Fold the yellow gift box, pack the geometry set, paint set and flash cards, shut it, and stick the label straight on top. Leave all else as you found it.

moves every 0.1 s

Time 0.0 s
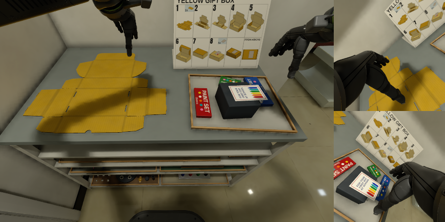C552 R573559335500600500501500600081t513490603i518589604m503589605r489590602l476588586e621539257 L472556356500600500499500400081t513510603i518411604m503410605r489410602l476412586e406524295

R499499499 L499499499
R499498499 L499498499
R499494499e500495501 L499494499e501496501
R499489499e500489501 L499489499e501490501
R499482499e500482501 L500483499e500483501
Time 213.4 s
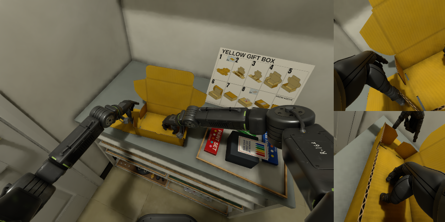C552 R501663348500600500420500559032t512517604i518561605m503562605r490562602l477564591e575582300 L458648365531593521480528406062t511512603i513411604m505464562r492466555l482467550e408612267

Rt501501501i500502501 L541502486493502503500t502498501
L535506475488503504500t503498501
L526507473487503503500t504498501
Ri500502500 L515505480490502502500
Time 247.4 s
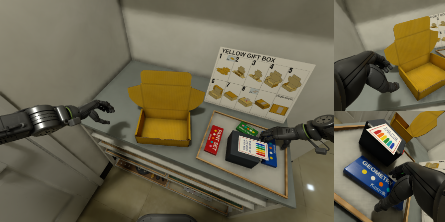C552 R616659325500600499407500537078t513493604i518585606m504584605r490585602l476585588e617574261 L443616335554584509486519403036t513485605i518437605m503437605r490436602l477434592e370555256

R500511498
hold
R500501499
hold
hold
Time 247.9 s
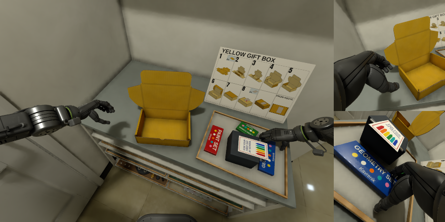C552 R616661325500600499407501537079t513493604i518585606m504584605r490585602l476585588e616576262 L443616335554584509486519403036t513485605i518437605m503437605r490436602l477434592e370555256

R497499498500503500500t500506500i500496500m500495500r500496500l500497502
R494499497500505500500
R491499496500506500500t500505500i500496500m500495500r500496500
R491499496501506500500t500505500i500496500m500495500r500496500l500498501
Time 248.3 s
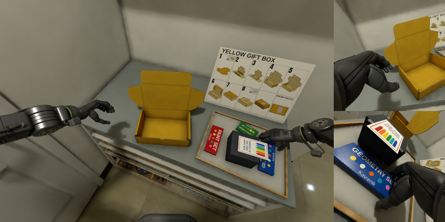C552 R614661324500600499409501542068t513499604i518580606m504579605r490580602l476582589e617575260 L443616335554584509486519403036t513485605i518437605m503437605r490436602l477434592e370555256

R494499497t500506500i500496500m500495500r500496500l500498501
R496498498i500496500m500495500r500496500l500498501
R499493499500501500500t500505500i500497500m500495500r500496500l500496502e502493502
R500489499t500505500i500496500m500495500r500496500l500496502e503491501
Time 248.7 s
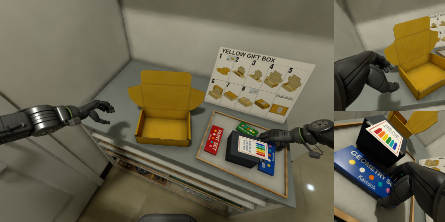C552 R613660324501600500410501545057t513505604i518576606m504574605r490575602l477578591e618574258 L443616335554584509486519403036t513485605i518437605m503437605r490436602l477434592e370555256

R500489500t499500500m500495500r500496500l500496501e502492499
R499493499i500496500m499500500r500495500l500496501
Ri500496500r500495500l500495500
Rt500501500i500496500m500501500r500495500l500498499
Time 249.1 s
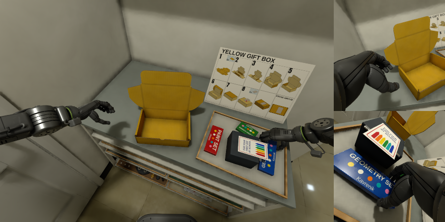C552 R613658324501600499411501545057t512503604i518572606m503573605r490571602l477570593e619572258 L443616335554584509486519403036t513485605i518437605m503437605r490436602l477434592e370555257

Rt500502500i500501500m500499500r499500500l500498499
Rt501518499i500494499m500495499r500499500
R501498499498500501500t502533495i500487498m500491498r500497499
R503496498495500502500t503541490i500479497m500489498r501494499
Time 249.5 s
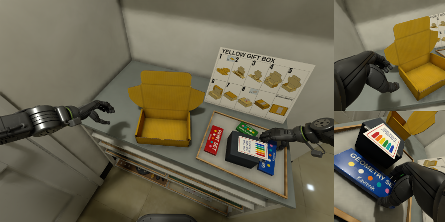C552 R613658324500600498411501545053t513506604i518571605m503572605r489571602l478569592e619572258 L443616335554584509486519403036t513485605i518437605m503437605r490436602l477434592e370555257

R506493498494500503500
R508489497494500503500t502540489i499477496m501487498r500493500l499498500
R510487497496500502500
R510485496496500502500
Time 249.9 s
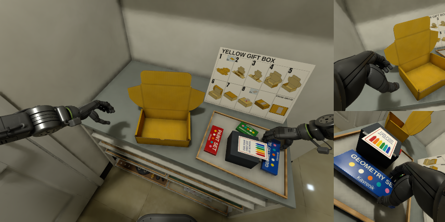C552 R615655323497600493411501545052t514507605i517571605m503571605r489571602l477567592e618572260 L443616335554584509486519403036t513485605i518437605m503437605r490436602l477434592e370555256

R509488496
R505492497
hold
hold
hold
